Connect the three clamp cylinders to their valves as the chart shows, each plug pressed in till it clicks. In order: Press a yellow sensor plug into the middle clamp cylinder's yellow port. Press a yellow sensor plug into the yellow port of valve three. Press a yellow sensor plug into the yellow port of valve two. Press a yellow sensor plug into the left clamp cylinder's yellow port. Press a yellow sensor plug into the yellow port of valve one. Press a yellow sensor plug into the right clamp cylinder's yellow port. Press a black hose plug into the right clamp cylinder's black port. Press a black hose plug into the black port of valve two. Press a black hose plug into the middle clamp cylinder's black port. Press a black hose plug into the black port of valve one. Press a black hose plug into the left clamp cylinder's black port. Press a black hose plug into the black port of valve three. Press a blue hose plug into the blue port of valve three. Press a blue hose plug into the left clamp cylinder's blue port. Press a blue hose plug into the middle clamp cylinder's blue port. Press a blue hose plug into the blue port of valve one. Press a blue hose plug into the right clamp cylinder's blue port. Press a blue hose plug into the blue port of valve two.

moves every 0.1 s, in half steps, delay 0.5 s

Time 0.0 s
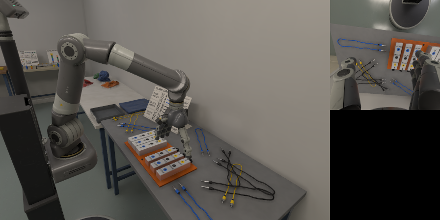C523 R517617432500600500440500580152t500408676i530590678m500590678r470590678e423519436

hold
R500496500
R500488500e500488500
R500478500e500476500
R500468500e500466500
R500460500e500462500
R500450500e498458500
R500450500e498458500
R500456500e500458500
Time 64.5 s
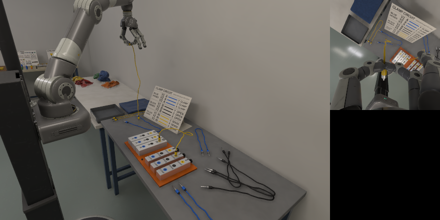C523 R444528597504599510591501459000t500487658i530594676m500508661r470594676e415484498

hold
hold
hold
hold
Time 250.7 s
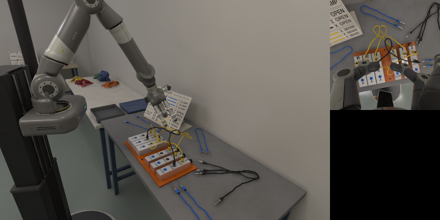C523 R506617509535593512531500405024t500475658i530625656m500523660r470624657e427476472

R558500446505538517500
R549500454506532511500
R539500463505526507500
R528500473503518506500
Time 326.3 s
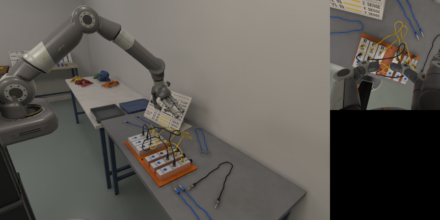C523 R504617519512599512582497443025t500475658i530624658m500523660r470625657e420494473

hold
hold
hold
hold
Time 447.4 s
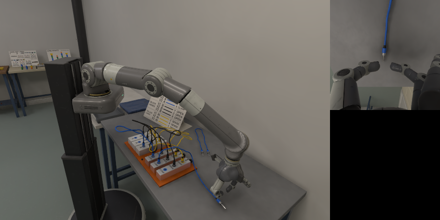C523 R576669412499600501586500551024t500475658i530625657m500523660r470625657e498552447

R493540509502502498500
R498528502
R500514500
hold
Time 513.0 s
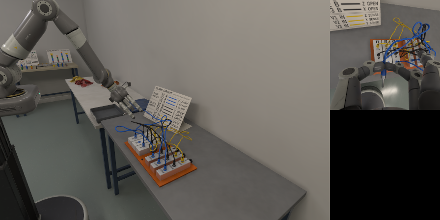C523 R454623531560580510539482410000t500486658i530594676m500508660r470595676e365483504

R489538496517492479500
R491540493521490478500
R492542491523488480500
R494542487525486480500
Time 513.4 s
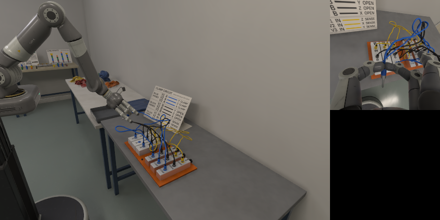C523 R450630530572568510533479408000t500486658i530594676m500508660r470595676e376492498

R497544480529484477500
R505544469528484475500
R514546459526486474500
R528542457522486472500e521618428
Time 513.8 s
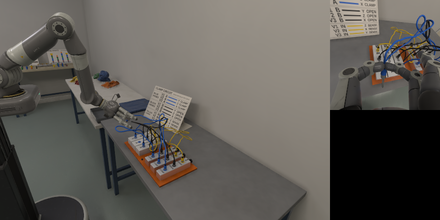C523 R449638530580557521535485407000t500486658i530594676m500508660r470595676e386503491

R540538459518484473500e511604445
R552530469514486475500e504584463
R558522481511488480500e503566481
R556512493506490485500
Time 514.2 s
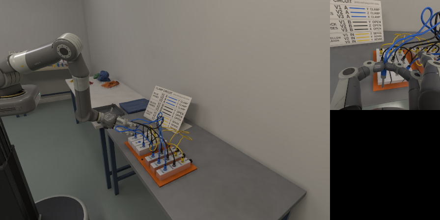C523 R449647525585534540544498410000t500486658i530594676m500508660r470595676e398532470

R549508504504494489500
R538508510505496493500
R528506510504498497500
R513504506
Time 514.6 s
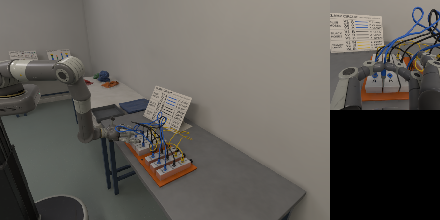C523 R457654519585514551552501414000t500486658i530594676m500508660r470595676e399547462

hold
R500498500
hold
hold
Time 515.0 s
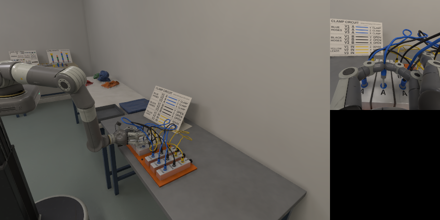C523 R467656519582504557557500418000t500486658i530594676m500508660r470595676e400556462

hold
hold
hold
hold
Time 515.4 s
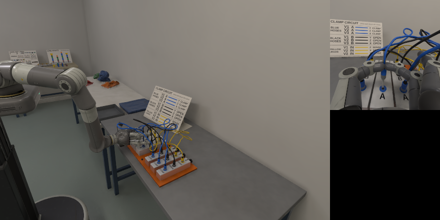C523 R469656520582503557557500418000t500486658i530594676m500508660r470595676e400557463

R500500500500500498500
R502504502
R502510502
R502512502500498500500
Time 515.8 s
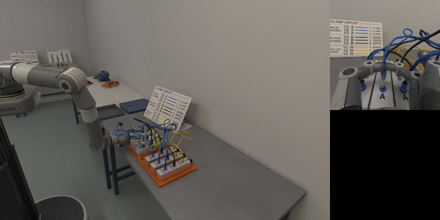C523 R469656520582503557557500418000t500486658i530594676m500508660r470595676e400557463

R500512500
R500510500
R500508498
R495504497
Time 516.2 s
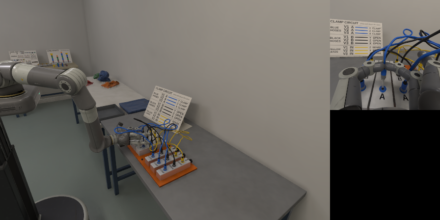C523 R469656520582503557557500418000t500486658i530594676m500508660r470595676e400558463

R493502495
R491500493
R489500494
R489500494500500500500
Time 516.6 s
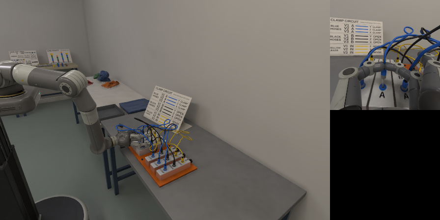C523 R469659520582503557557500418000t500486658i530594676m500508660r470595676e400561463

R489502492
R489502492
R489502494e500496502
R489504494
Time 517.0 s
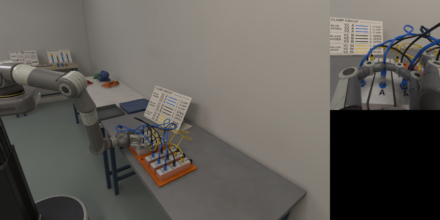C523 R468659519582503557557500418000t500486658i530594676m500508660r470595676e400561462

R489506496496500503500t500517489m500474481
R491508495494500503500
R495508497495500505500
R495512497493500505500
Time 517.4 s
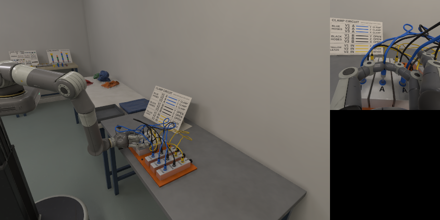C523 R467659518582502557557500418000t500486658i530594676m500508660r470595676e399561460

R495514497493500505500
R497514496493500505500
R497514496493500505500
R495512497493502505500
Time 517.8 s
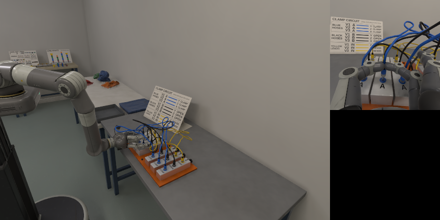C523 R465660517582503557557498418000t500486659i530594676m500508661r470595676e400561461

R495514495493502505500
R495518497493500505500
R495520497493500507500
R495520497493500507500
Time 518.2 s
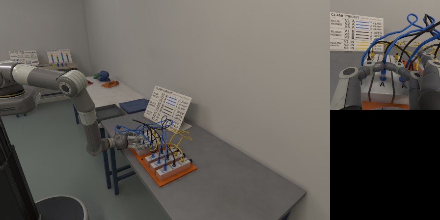C523 R466662517582507557557496418000t500486659i530594676m500508661r470595676e400560463

R495518495493502505500
R495518495493502505500
R495516497493500505500
R495514495
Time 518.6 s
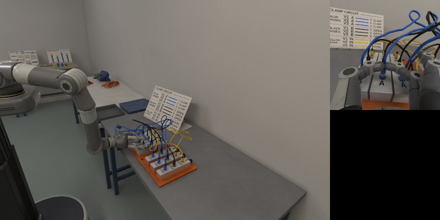C523 R466663518582511556557494418000t500486659i530594676m500508661r470595676e401558465

R495514495
hold
hold
R498506498500500500500i500501500m500474481r500501500
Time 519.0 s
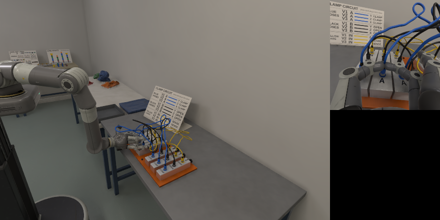C523 R466665518582514556557492418000t500486659i530594676m500508661r470595676e401558466

R500498498t500509492i500510496m500485488r500510495
R489492492t500497498i500519490m500503496r500523486
R475488484496500503500t500490498i500522486m500514499r500522486
R458480480499500506500t500489498i500518488m500516499r500516489e496464490
R453476483501502508500t500491500i500514489m500513502r500512491e497462492
R458478493504504510500m500505501e496464488
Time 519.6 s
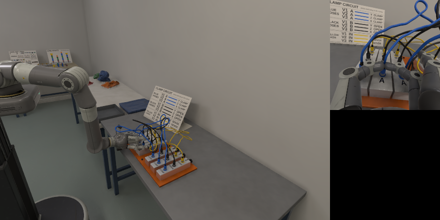C523 R466665518582515556557491418000t500486659i530595676m500509661r470595676e401557467

R465478498506504509500t500499500
R472484501505502507500i500504496
R482484501503502504500
R490492502
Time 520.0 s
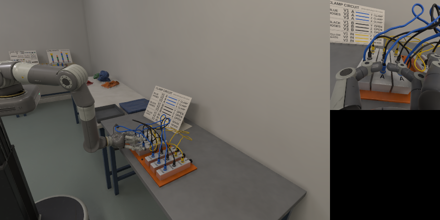C523 R461663515581517555557492418015t500479658i530617663m500518659r470617663e400553465

hold
hold
hold
B496500500
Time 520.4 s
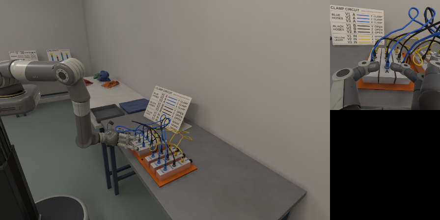C523 R452658514582521554555499417025t500475657i530621660m500523660r470625657e399546462

B486500500
B471500500
B458500499
B449500499
B444500499
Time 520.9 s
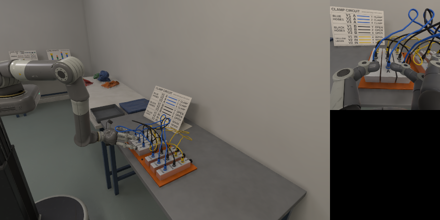C523 R451657514582521553555499416024t500475657i530622660m500523660r470625657e399545462

B443500500
B447500500
B455500500
R502502502500500502500 B467500500
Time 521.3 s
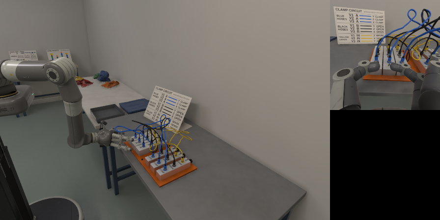C523 R441657509582521553555499416024t500475657i530622660m500523660r470625657e389545457

B482500500
hold
hold
hold
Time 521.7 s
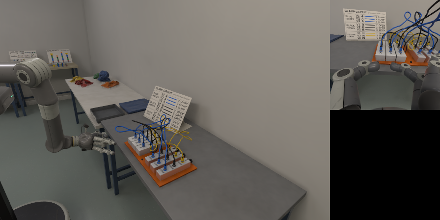C523 R416657498582521553555499416024t500475657i530622660m500523660r470625657e362545445

hold
hold
hold
hold
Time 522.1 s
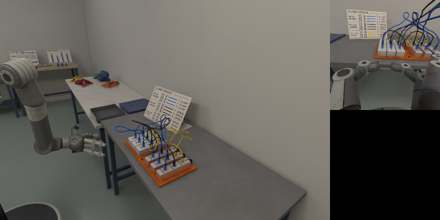C523 R410657495582521553555500416024t500475657i530622660m500523660r470625657e358545443

hold
hold
Rt500491500m500508500
Rt500486505m500517508
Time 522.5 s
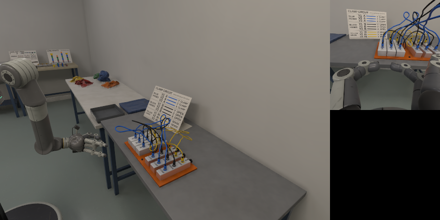C523 R410657495582522553555500416024t500475657i530622660m500523660r470625657e358545443

Rt500481514m500523518
Rt500474517m500521514
Rt500472513m500521508
Rt500470507m500527503
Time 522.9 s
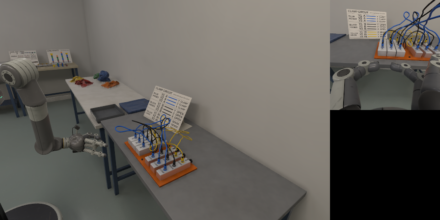C523 R410657495582522553555500416024t500475657i530622660m500523660r470625657e358545443

Rt500469502m500529502
Rt500469500m500531501
Rt500480500m500519500
Rm500512499
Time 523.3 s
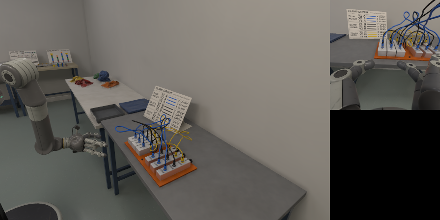C523 R410657495582522553555500416072t500452672i530622660m500548676r470625657e358545443

Rt500497500
Rt500497499m500502500
hold
hold
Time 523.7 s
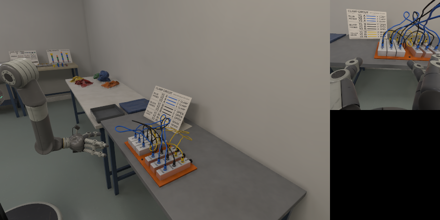C523 R410657495582522553555500416135t500420677i530622660m500579679r470625657e358545443

hold
R500498500
R500494500
hold
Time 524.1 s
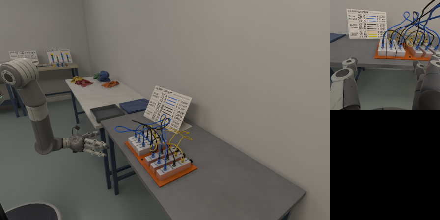C523 R410657495582522553555500416152t500410676i530622660m500591678r470625657e358545443

hold
hold
hold
hold
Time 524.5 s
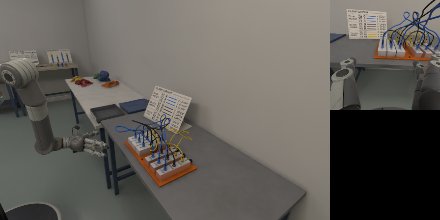C523 R410657495582522553555500416152t500407676i530622660m500591678r470625657e358544443

hold
hold
hold
hold
